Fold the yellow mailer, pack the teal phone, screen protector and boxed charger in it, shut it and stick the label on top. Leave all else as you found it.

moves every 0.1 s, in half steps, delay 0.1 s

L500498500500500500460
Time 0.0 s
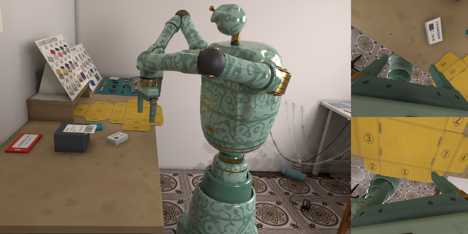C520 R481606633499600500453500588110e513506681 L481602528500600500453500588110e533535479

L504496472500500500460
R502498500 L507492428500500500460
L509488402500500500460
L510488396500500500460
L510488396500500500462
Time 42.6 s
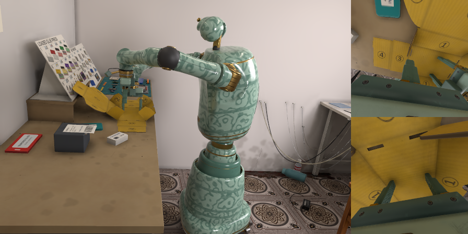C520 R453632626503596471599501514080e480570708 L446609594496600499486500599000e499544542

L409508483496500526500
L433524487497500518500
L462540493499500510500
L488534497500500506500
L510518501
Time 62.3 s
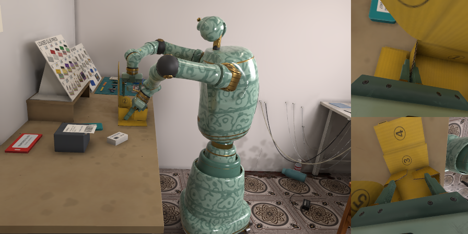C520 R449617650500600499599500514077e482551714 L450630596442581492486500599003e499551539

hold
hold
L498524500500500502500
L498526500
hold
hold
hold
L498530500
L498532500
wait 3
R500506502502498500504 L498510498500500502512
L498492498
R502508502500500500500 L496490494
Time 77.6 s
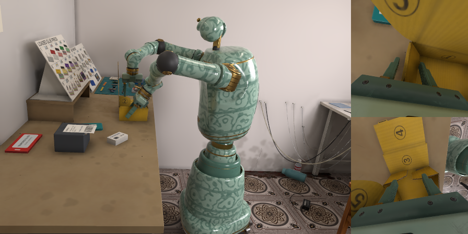C520 R450617649500600500598501517064e482551713 L451626597442581490483500599052e498548541

R502512502 L501502490500500500460
R502512502 L501500492500500500477
hold
hold
hold
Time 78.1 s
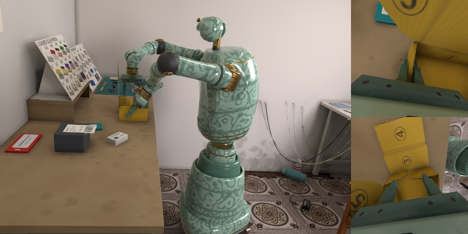C520 R450617649500600500598500517065e482551713 L451627595442581490483500599011e499548539

hold
hold
hold
hold
hold
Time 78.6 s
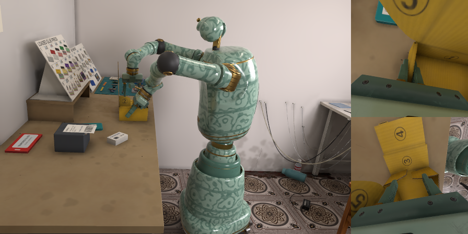C520 R450617649500600500598500517065e482551713 L451627595442581490483500598009e499548539

hold
hold
hold
hold
hold
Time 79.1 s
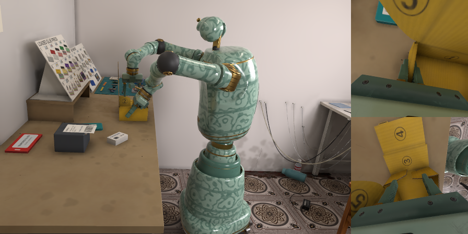C520 R450617649500600500598500517065e482551713 L451627595442581489483500598009e499548540

hold
L498506506500502500507
L498514506
L500520504
L500524504500500498507
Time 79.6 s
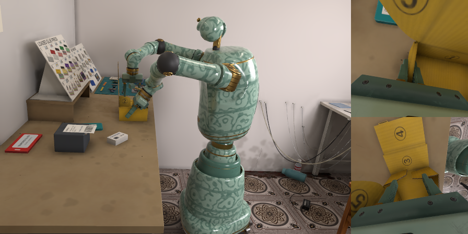C520 R450617649500600500598500517065e482551713 L451628595441580489483500598010e499548540

L500524504
L500526504
L498524504
L496524504
L496522504
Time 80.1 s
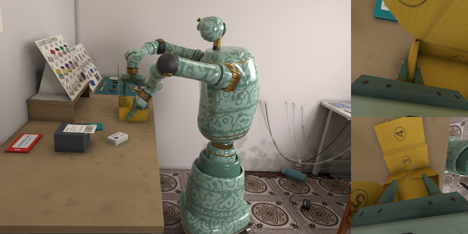C520 R450617649500600500598500517065e482551713 L452629595444582490482500598010e498549540

L496520504500502506507
hold
hold
hold
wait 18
R505488512500484500460
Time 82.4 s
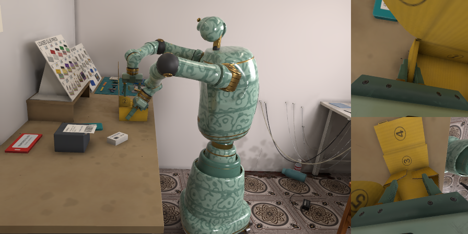C520 R450617649500600500598500517065e482551713 L452630595444582490482500598010e498550540

R508468525500468500460
R504468532500462500460
R499484536500464498469 L496520500498500506507
R493496540500464498500
R491502541500464500500
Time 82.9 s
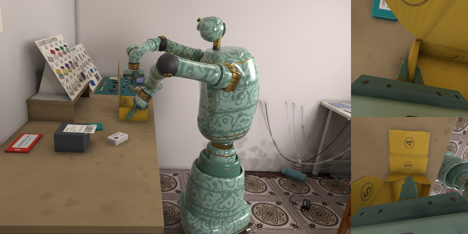C520 R451611657500600500589500545000e485547719 L452630596444582491483500599010e499550540

R491506541500464500500
R491506543500464500500
R491506543500464500500
R491506541500464500500
R491506539500464500500
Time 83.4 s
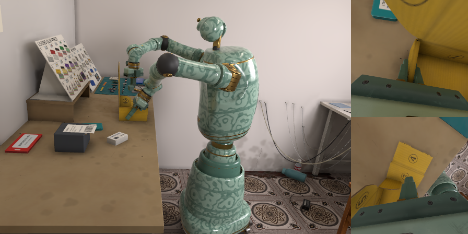C520 R449612669499600500568500574000e488547728 L452630596444582491484500599009e499550540

R491506541500464498500
R491508541500464498500
R491508539500464500500
R489514533500464500500
R490522527500464500500
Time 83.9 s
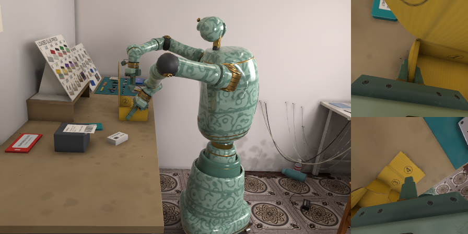C520 R447614680500600500538500592000e492547735 L452630596444582491484500599009e499550540

R488530521500464500500
R489536519500464500500
R489536517500464500500
R491534517500464500500
R491538517500466500500
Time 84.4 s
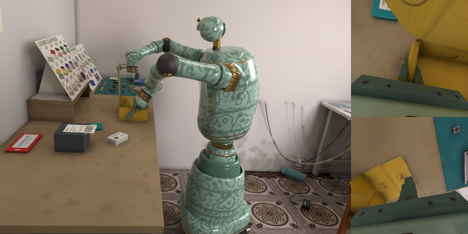C520 R444622686500600500504500600000e492550737 L452630596444582491484500599009e499550540

R491540515500468500500
R491540509500476500500
R496538504500488500500
R498528502
R498516500
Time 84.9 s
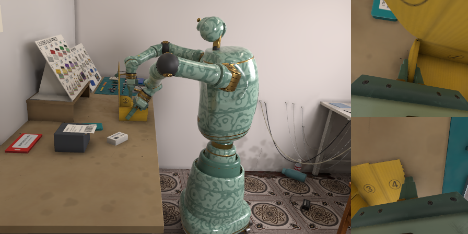C520 R443633689501600500482500598000e492555737 L452630596444582491484500599009e499550540

R498508500
R498506500500500500500
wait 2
R508504497500502500500
R517500493500504500500
R515496493498504502500
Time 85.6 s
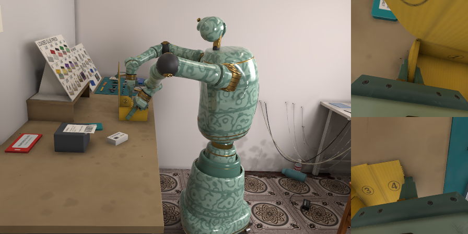C520 R443634689499600500483500598000e492556737 L452630596444582491484500599009e499550540

R506492494496502506500
R501484492485500509500
R501476490473500512500
R501472488467502512500
R501472486463502509500
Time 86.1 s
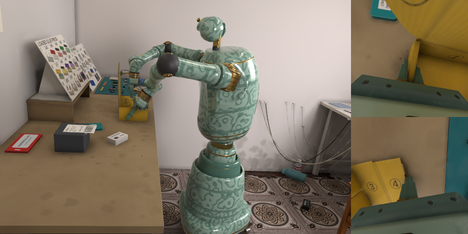C520 R445631688492599490485508598000e497557744 L452630596444582491485500599010e499550539

R501480484461502507500
R503486484462502505500
R504490480464502503500
R504492476470502504500
R504486472480502500500
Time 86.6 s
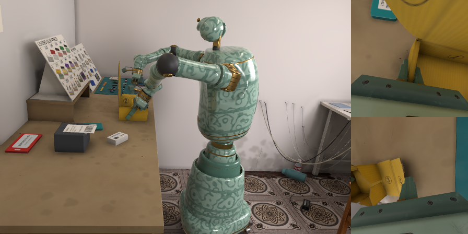C520 R445625685484590458486540591000e507563755 L452630596444582491484500599010e499550539

R506480468488500499500
R505480466494500500500
R505480466494500498500
R505476466494500498500
R504474468494498500500
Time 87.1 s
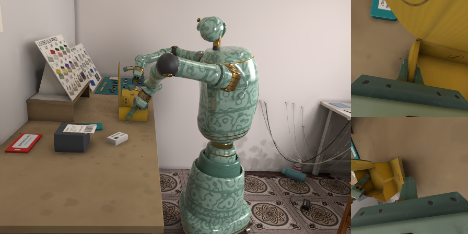C520 R447620678483584449487550586000e507564756 L452630596444582491484500599010e499550539

R504474468494498500500
R504476468492500497500e491488491
R502484478
hold
hold
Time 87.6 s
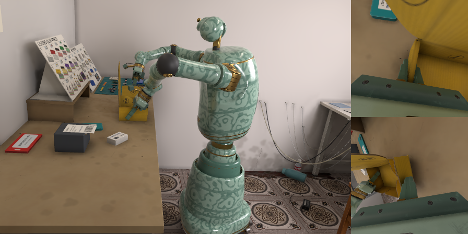C520 R448614670484581444487554583000e505561754 L452630596444582491484500599010e499550539

hold
R498502498500500500540
R498502498500500500540
R498502500500500500540
R500502500500500500523
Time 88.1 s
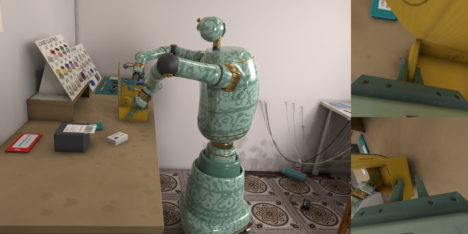C520 R448613670484581444487554583040e505561754 L452630596444582491484500599010e499550539

hold
hold
R499502484498500498500
R503498460494500498500
R504500444494502500500
